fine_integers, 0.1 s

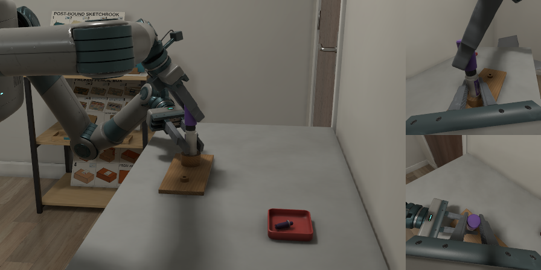R 609 11 929, 50 30 -82, 52 -85 0, 31. L 605 -6 844, 49 -80 -34, -85 -52 0, 30. Base. Camera 678 -1363 1312, -3 95 -31, 100 4 0
60901,1140,92923,-27404,-7719,-8753,3150,60462,-628,84390,19119,-10712,13419,3045,0,0,0

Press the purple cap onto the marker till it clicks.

60833,1149,90983,-27400,-7725,-8762,2136,60456,-643,84200,19124,-10693,13388,0,3,0,4
